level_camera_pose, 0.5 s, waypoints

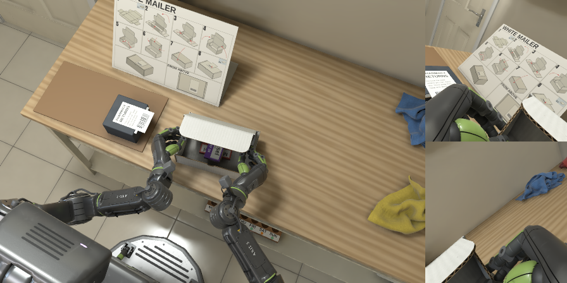R 104 1110 409, -13 42 90, 98 -7 18, 3, tips 16 35 125, 22 56 127, 4 51 124, -13 52 121, -28 49 109. L -94 1112 468, 63 41 66, 70 7 -71, 2, tips 17 -39 125, 22 -58 127, 5 -53 125, -12 -49 121, -28 -50 110. Base. Camera 2058, 0 93 37, 100 0 0
R526777352487542590598493518003t500500500i500500500m500500500r500500500l500500500 L476778367563541566570507429002t500500500i500500500m500500500r500500500l500500500 B500500500

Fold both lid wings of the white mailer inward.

R525785350484537591597490520000t500512496i498487496 L476785364565537566567511427000t498489496i499510497m500501500l500499500 B500501500
